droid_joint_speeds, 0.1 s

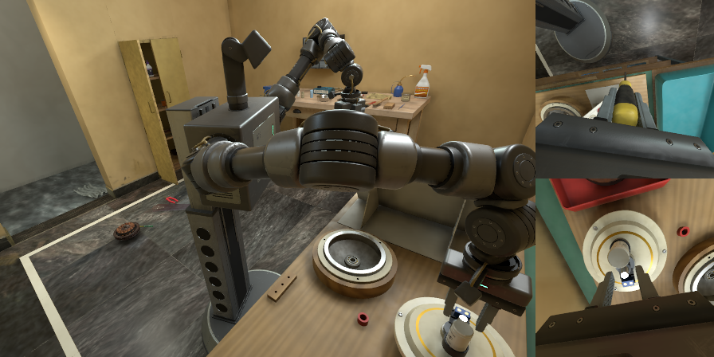R joints 116 28 -133 69 -70 32 59, 630 -373 161, 0 0 -100, -93 36 0, 38. L joints 149 37 -123 132 -64 38 136, 380 255 286, -1 0 -100, 71 71 0, 29. Torso joints 690. Base. Camera 410 -756 634, -31 82 -48, 95 31 -7

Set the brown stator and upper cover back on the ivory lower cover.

[-0.05, 0.00, 0.02, -0.01, 0.03, -0.04, 0.01, 0.65, -0.01, -0.01, 0.00, -0.01, 0.00, 0.00, -0.01, 1.00, 0.000, 0.000, 0.000, 0.00]
